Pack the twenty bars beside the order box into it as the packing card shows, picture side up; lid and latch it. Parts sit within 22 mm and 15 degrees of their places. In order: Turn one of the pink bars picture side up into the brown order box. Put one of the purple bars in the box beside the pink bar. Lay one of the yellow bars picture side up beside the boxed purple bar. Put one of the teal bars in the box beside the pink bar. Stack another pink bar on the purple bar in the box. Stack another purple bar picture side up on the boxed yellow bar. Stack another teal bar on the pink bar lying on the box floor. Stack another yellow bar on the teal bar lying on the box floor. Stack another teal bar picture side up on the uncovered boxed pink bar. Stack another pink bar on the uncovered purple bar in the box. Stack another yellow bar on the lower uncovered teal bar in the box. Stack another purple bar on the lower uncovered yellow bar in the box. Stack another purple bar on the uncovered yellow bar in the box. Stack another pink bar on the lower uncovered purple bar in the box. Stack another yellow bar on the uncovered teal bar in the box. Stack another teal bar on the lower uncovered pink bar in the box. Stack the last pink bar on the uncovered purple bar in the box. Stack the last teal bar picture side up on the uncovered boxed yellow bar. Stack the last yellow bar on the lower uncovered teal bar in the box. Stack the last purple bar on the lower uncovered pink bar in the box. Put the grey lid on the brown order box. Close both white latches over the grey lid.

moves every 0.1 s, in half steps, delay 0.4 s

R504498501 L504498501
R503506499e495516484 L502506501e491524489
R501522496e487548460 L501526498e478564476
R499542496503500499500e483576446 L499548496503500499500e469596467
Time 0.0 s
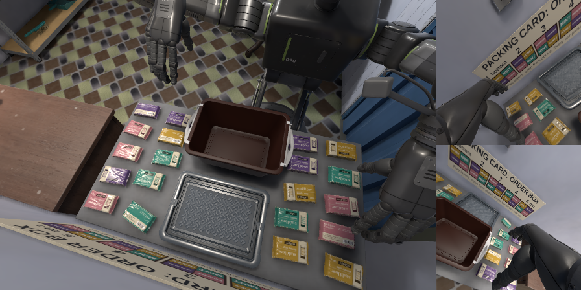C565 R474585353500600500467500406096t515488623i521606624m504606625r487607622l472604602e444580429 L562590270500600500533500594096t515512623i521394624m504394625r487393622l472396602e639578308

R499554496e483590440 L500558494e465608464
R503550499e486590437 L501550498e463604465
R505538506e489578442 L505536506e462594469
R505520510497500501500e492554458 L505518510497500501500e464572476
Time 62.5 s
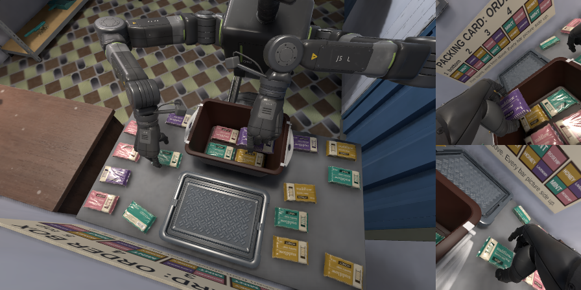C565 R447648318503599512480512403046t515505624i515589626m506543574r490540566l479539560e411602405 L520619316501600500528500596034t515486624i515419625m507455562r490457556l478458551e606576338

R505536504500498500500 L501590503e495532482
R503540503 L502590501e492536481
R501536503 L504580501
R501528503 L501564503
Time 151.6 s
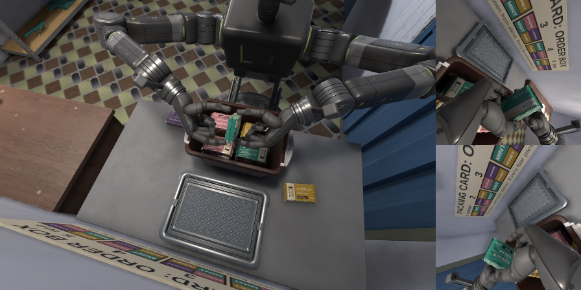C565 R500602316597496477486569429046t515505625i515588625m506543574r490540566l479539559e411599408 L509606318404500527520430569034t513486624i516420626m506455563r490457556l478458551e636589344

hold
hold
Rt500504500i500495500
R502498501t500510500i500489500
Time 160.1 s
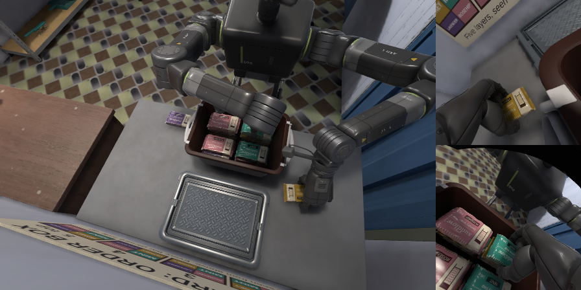C565 R525634333501600491528509596038t515510624i515581625m506545562r490543556l478542551e464595362 L561660285501599512509488599036t515488624i515417626m506457574r490460566l479461560e632594340

R425464531503564497500t500501500m500498507e394482550 L496406499t502473495i503527495m500500497r500500497
R413476537503574497500m500499508r500498507l501498506e378488566 L495384503i503528494m500500497r500500497l501500498
R404486539506580495500m500500506l501499504e371498583 L497378503500504500500m500500497r500500497l500500498
R406486537506582495500m500500505r500501503l500500503e382500595 L494380505500508500500m500500497r500500497l500500498e493472510
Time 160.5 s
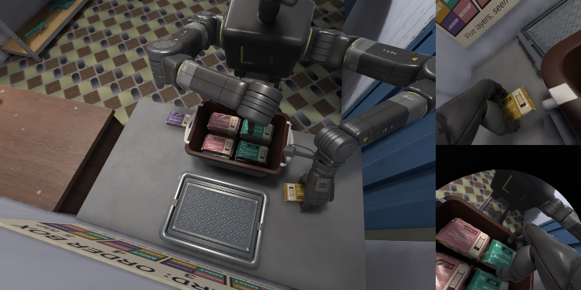C565 R522626334501600491538508592041t515509625i516583625m506545563r490543556l478542551e462593363 L561658286501599512509488599034t515486625i515419626m506457572r490460564l479461558e633594340

R408486538506582495500r500500502l500500502e393502605 L491396510497522501500e496476511
R409492536505582497500r500500502e404508610 L485420514497540501500t502473494m500500497r500499497l500499498e501488509
R414488533503582497500e419506615 L477444518497558503500e509500505
R418492533503582497500r500499501l501500501e432510615 L474476523498570506500e512522495
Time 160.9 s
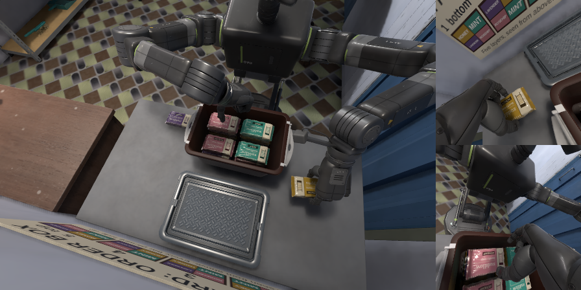C565 R504622341499600494579505561039t515510625i516583625m506544572r490541563l478539557e438589377 L561635285501599512511488599034t515486625i516419626m506457568r490460560l479460555e632586344

R425496531505582497500r500499501e446514609 L471496524498578506500m500499498r499499499l500499498e512534489
R433498527504582499500e460514600 L469496524496580505500e504532487
R440500523504582501500l500500501e470514593 L469496526496582507500e497526482
R447502523504582501500e478514583 L470496528496582507500m500499499r500498499
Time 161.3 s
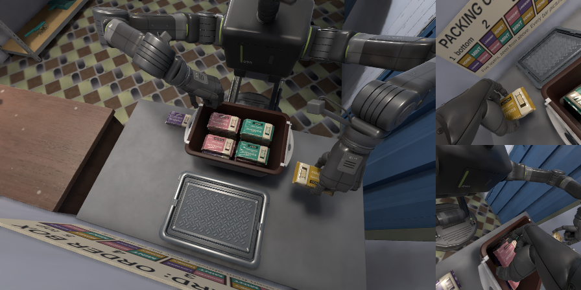C565 R486620348499600498600501507039t515510625i516583625m506543574r490541565l478539558e418590400 L557621288503599510540490591033t515486624i516419625m506457565r491459557l479460553e633583346

R456506520504582501500 L471496526496582505500
R461510517504584501500 L471496526494584505500
R466512514504582501500e490520537 L469496526495582503500
R469512513504582501500e493524517 L468496528495582503500
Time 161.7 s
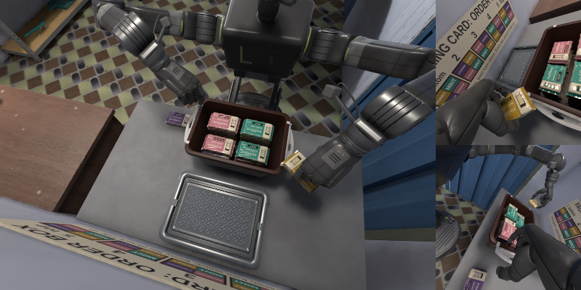C565 R472620353499600501587501451039t515510625i516583625m506543574r490540566l479539559e409593421 L551621293503600506583494555034t515486624i516419625m506456563r490458557l478459551e634589344

R470514514503584503500e496510511 L468496528494582500500
R470516514503582503500e497508501 L468496528494582500500
R473522512503576503500 L468494530492582498500
R475538511504568501500 L468496530491582495500e421496477
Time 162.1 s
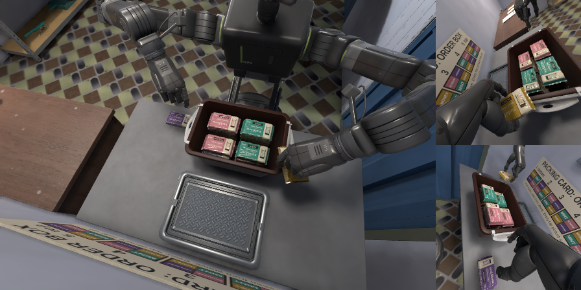C565 R464623357500600504546503412039t515510625i516583625m506543574r490540566l479539560e406597433 L544620298503600501600497501034t515486624i516419625m506455562r490457556l478459551e629594338

R482568509504550501500 L468494530489580494500e421492483
R489592507502532501500 L468494530487580494500e418490487
R496590505500516500500 L467496531487580494500e421490492
R501570503 L468496530485580493500e422488496
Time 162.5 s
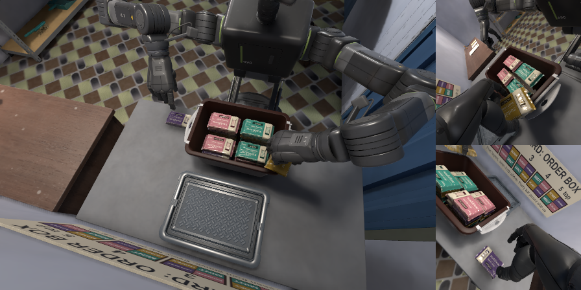C565 R459626359501600506499506400039t515510625i516583625m506543574r490540566l479539560e405599435 L538620303502600496588496452034t515486624i516419625m506455562r490457556l478459551e616595332

R502536501 L469494530485580493500e426484502
R503512503 L471494531487578494500e432476508
L474496528490570493500e442470511
L479496521492558493500e452466518
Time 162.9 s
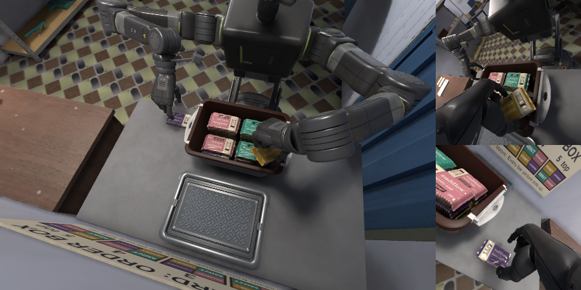C565 R456645360502600507472507404039t515510625i516583625m506543574r490540566l479539560e404603435 L530620309501599485542486410034t515486624i516419625m506455562r490457556l478459551e600594329

L485496514493542496500e468474515
L490498512494528498500e478482510
L498496508496514499500e489488507
L501496504
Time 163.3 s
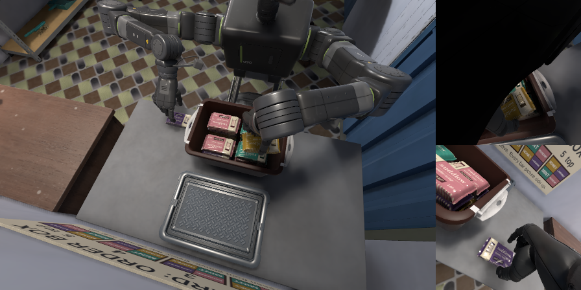C565 R456648360502600507472507404039t515510625i516583625m506543574r490540566l479539560e404605435 L524619314495597477491477403034t515486624i516419625m506455562r490457556l478459551e587589331

R502498501
L502498501
L504498501499500502500
hold
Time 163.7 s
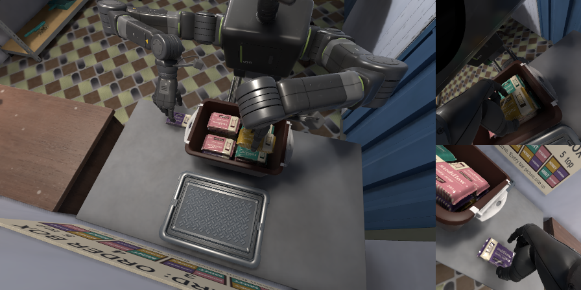C565 R456648360502600507472507404039t515510625i516583625m506543574r490540566l479539560e404605435 L522619315493597475474474407034t515486624i516419625m506455562r490457556l478459551e583584333

hold
Lt503473495i502527495
hold
R504498499 L504498501
